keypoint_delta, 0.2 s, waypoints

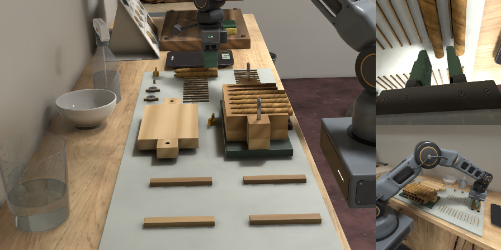R 50 494 1610, 0 100 0, 1 0 100, 28. Base. Camera 557, -1 40 92, 100 3 0

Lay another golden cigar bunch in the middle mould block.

R499502499500501501500500501 B500500500
